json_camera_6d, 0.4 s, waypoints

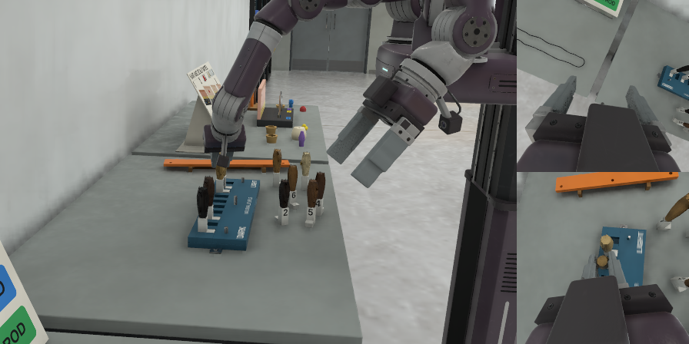R -95 -29 1340, -15 52 84, 98 -4 20, 22. L 126 -13 725, -63 76 13, -18 -31 93, 94. Base. Camera 474, 3 -96 -29
{"right": {"position": [-0.095, -0.029, 1.340], "rotation": [-0.142, -0.853, 0.502, 0.978, -0.042, 0.204], "gripper": 0.022}, "left": {"position": [0.126, -0.013, 0.725], "rotation": [-0.753, -0.569, -0.332, -0.181, -0.306, 0.935], "gripper": 0.094}, "base": [0.000, 0.000, 0.000]}

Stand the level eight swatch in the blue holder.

{"right": {"position": [-0.095, -0.026, 1.340], "rotation": [-0.142, -0.853, 0.502, 0.978, -0.042, 0.205], "gripper": 0.012}, "left": {"position": [0.111, -0.013, 0.747], "rotation": [-0.764, -0.589, -0.264, -0.090, -0.307, 0.947], "gripper": 0.054}, "base": [0.000, 0.000, 0.000]}
